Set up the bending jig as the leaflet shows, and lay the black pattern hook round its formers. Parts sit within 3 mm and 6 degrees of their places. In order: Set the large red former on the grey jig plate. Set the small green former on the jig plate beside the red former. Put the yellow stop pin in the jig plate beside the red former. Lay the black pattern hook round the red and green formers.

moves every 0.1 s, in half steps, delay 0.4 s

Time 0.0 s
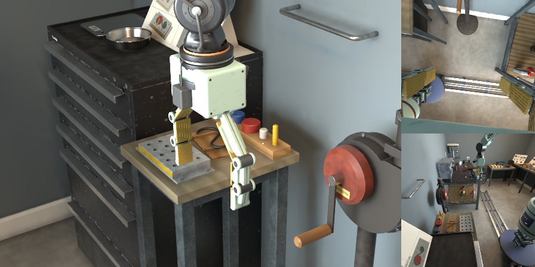C527 R503660511500600500553500415176e416499534

hold
R501502521500494500500
R501506551500486500500
R502510585500480500500
R503512606500474500500
R504512616500472500500
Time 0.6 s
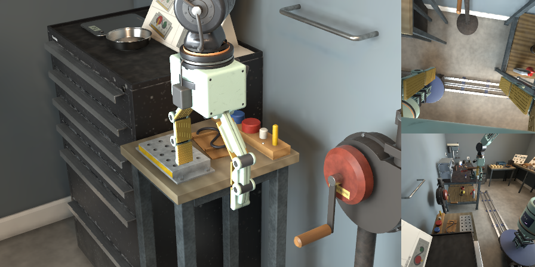C527 R503660511500600500553500415176e416499534

R502512618500470500500
R502512618503470500500
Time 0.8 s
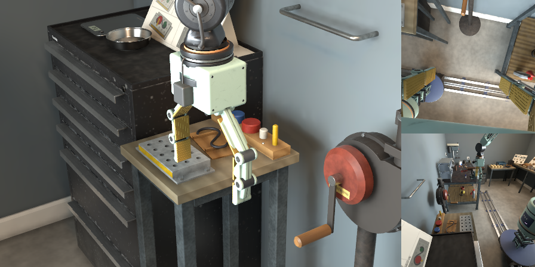C527 R503661518500600500558500418176e416498536

R502514618503470500500
R502514618503472500500
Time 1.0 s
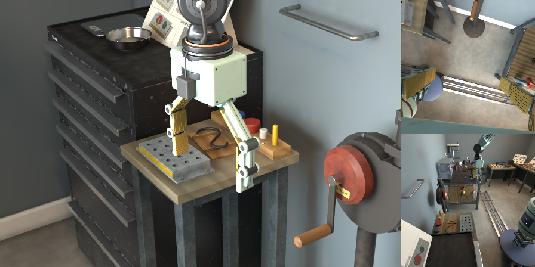C527 R503662529500600499566500424176e417498541

R504514619503470500500
R504512619504470502500
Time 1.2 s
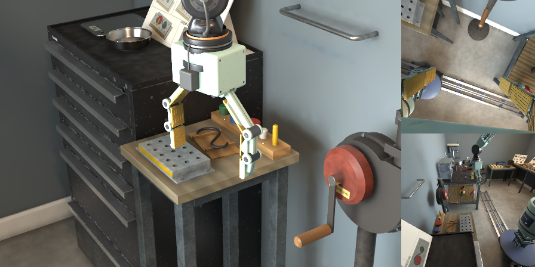C527 R503663541500600498573499432176e417498548

R502514618506470500500
R502514618506472500500
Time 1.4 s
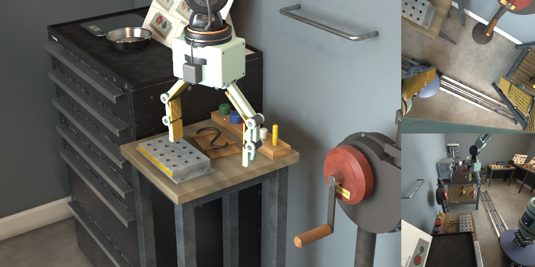C527 R504665553500600498580499440176e418498554

R502514618504472499500
R505512618503470500500
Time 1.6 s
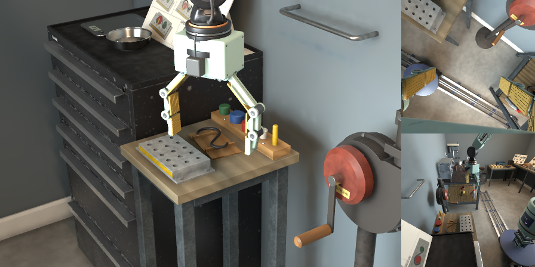C527 R504666566500600498586499449176e419499561

R505514618503470500500
R505514618504472499500
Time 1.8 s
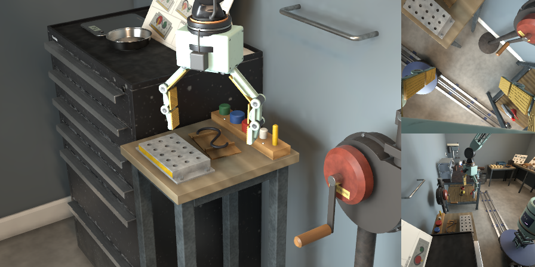C527 R504668578500600498591500458176e420500567

R502514618504472499500
R502512618506470500500
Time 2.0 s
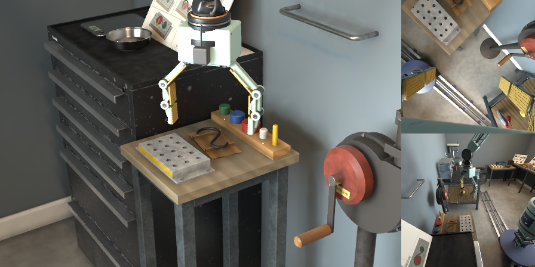C527 R504669590500600498595500468176e421501574

R502514618504470502500
R505514618503470500500
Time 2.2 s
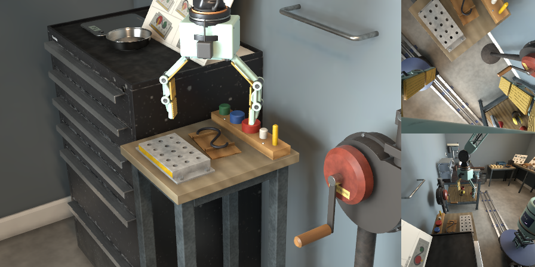C527 R505670602500600498598500479176e422503581

R504512619504472499500
R505514618504472499500
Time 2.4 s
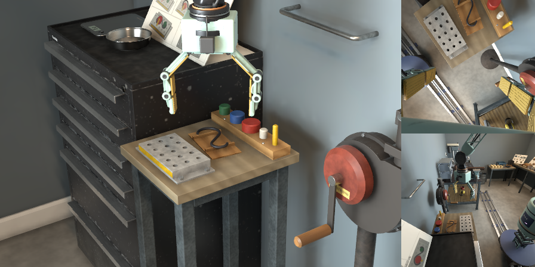C527 R505672614500600498599500489176e423505588

R504514616504470499500
R504514616504470499500
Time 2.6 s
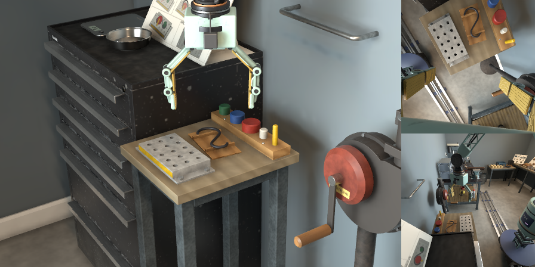C527 R505673626499600498600501500176e424508594

R504514616504472499500
R504512605504474499500
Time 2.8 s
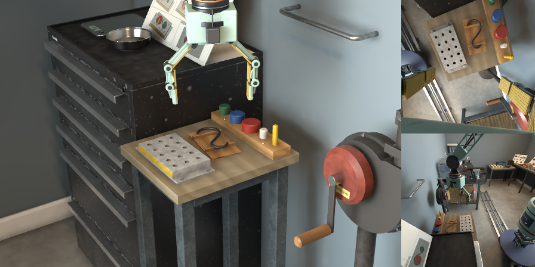C527 R505674639499600498600501510176e425511601

R503510589503478500500
R503506557504486499500
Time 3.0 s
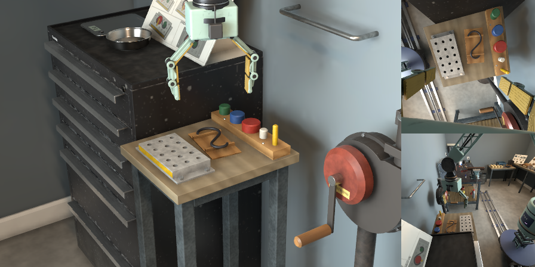C527 R505676651500600498598501521176e426514608

R502504526504494499500
hold
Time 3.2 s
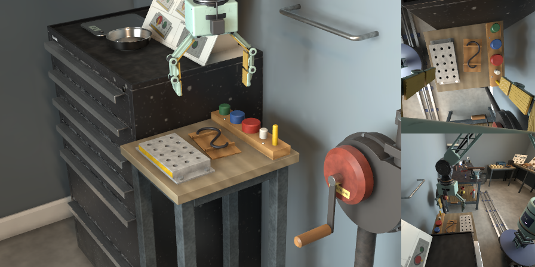C527 R506677663500600499595501531176e426518615

hold
R501500499
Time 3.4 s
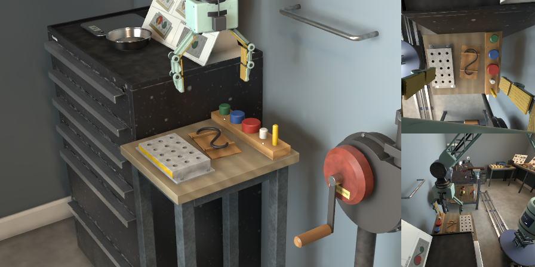C527 R506678671499600498593501538176e427522621

hold
hold
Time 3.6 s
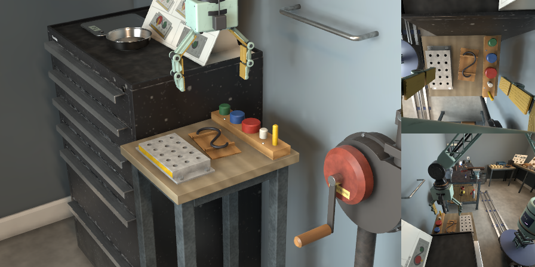C527 R506678673500600499592501539176e427523623

R501500499
hold
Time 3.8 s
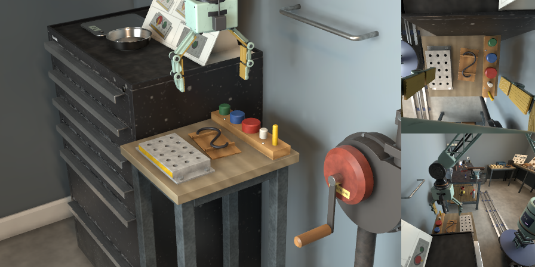C527 R506678673500600500592500539176e427522622

hold
R506502500500500500460
R525518507500500500460
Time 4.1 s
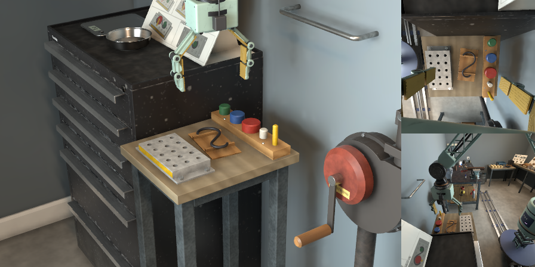C527 R506678673500600500592500539176e427522622

R549538515500500500460
R571558521500500500460
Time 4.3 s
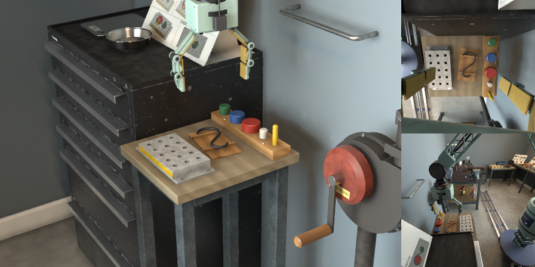C527 R506678672500600500592500539176e427522622

R582564525500500500460
R587566526501500499460
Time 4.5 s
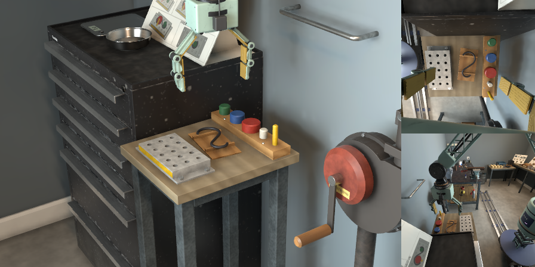C527 R506678672500600500592500539176e427522622

R580568525500500497460
R559558517502500496460
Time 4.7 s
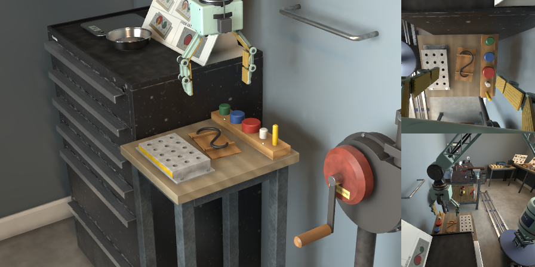C527 R511682674500600500592500539153e431527623

R538546511503500494468
R518524505
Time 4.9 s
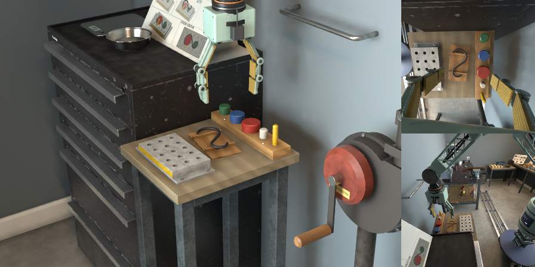C527 R519688676499600499592501539136e437536626

hold
R500500500
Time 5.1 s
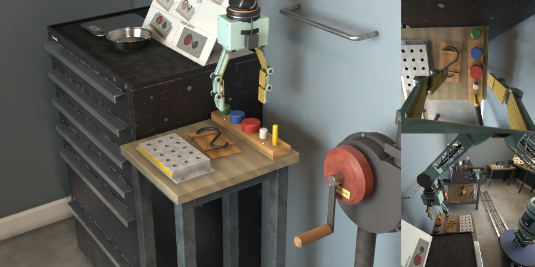C527 R527695679498600499592503539112e444546629

hold
hold
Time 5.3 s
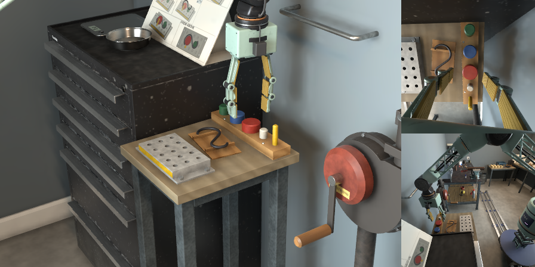C527 R532700680498600499592502539083e447552630

hold
hold
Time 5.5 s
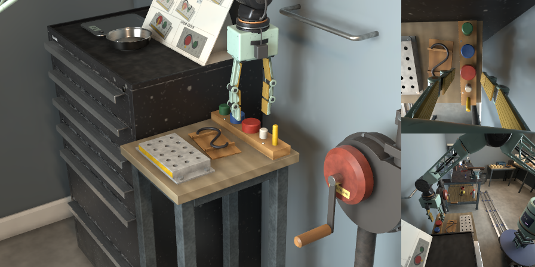C527 R533701680499600500592501539080e448553630

hold
hold
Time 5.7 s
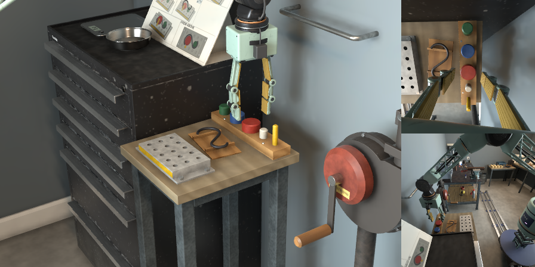C527 R533701680500600500592500539080e447552630

R499516501
R499532501
R500542500
R500538500
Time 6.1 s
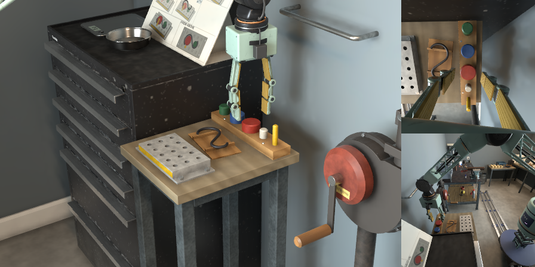C527 R532701680500600500592500539080e447552630

R500526500
R500518500500500500463
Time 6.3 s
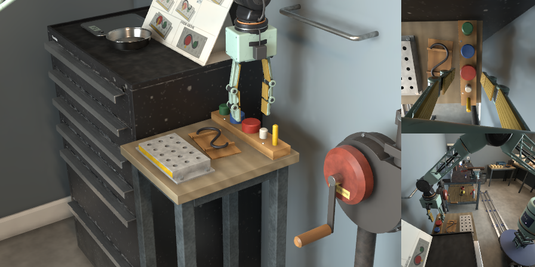C527 R532703680500600500592500539080e447552630

R500508500
R500504500
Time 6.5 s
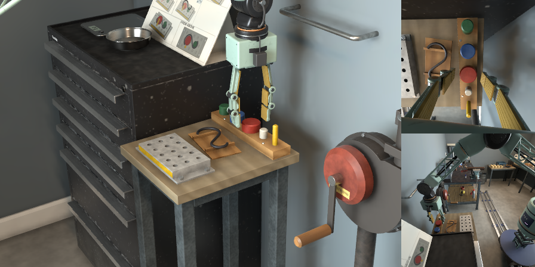C527 R532707680500600500592500539080e449555631

hold
hold
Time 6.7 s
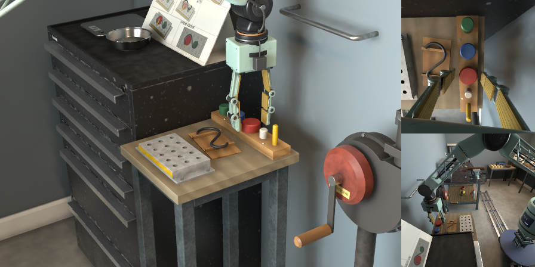C527 R532710680500600500592500539080e449557631

hold
hold
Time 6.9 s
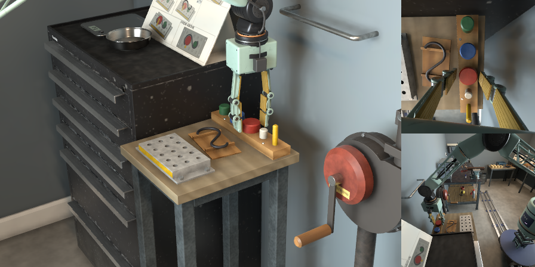C527 R532710680500600500592500539063e450558631

hold
R500478500
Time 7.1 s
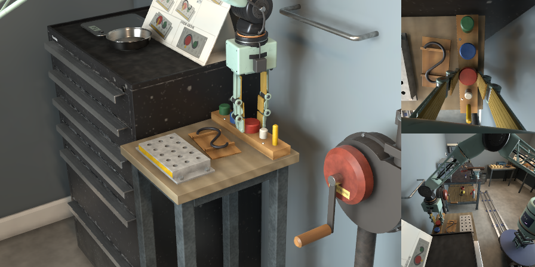C527 R532711680500600500592500539053e450558631

R497456500
R482436492
R461436484
R433454475
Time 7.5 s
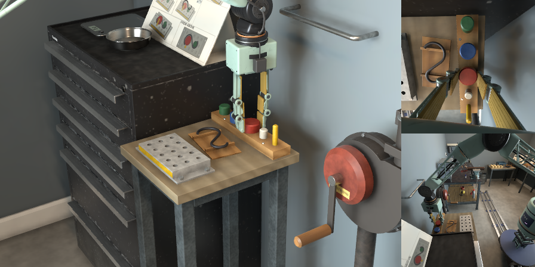C527 R532711680500600500592500539052e450558631

R411472468
R397492462
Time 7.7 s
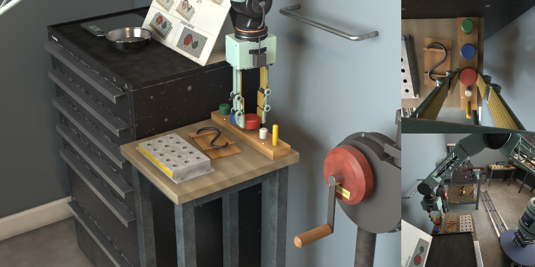C527 R531704680500600500592500539052e447552630

R394494462
R397496462
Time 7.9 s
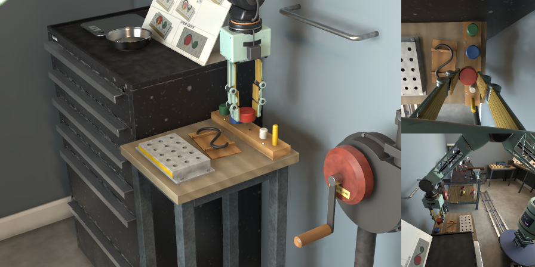C527 R525699677501600501592499539052e443544628

R397498462
R396496460
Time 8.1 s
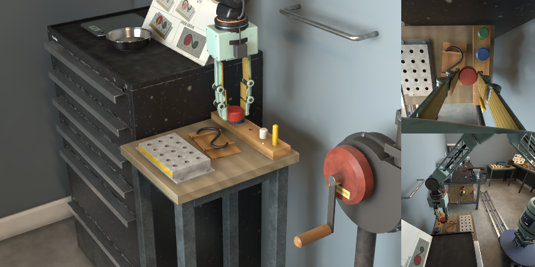C527 R517698675502600501592498539052e440540627

R396498460
R400502462
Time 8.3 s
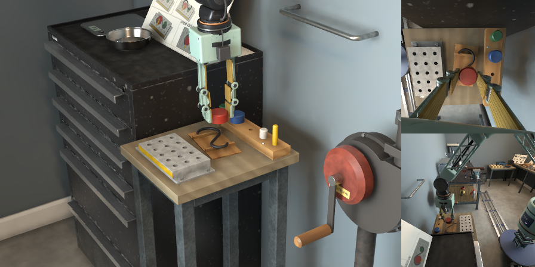C527 R507698671502600501592497539052e434532625

R409510466
R434520476
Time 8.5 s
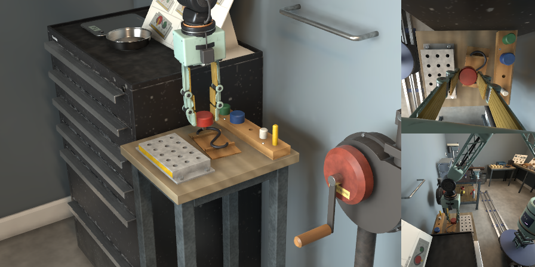C527 R493698665502600501592498539052e427523623

R462526486
R485518492
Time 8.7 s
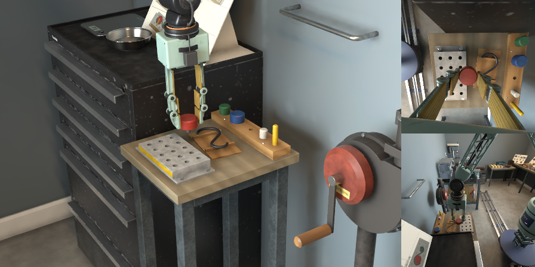C527 R483698661502600501592497539052e423518622

R496506498
R500496500
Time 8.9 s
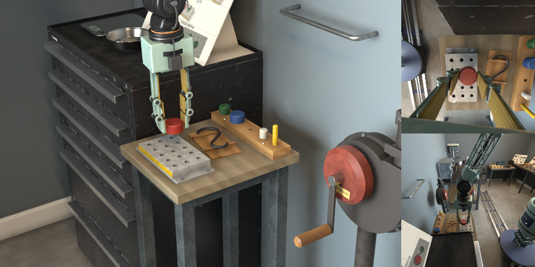C527 R476700659502600501592498539052e421517622

hold
R500500500
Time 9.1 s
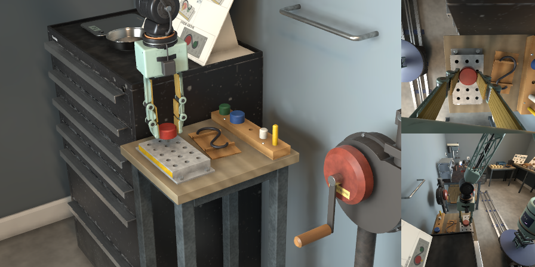C527 R473703658501600500592499539052e421517622

R500508500
R499518501
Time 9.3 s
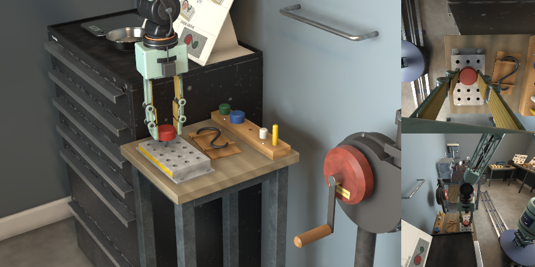C527 R473703658500600500592500539052e421518623

R499522501
R500522500
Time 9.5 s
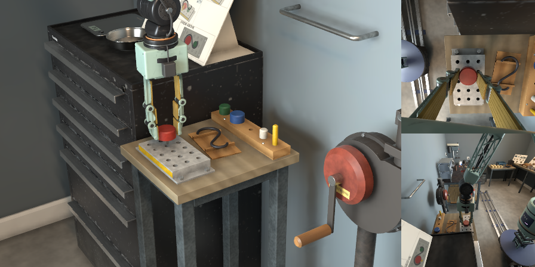C527 R473703658500600500592500539052e421518623

R500520500
R500518500
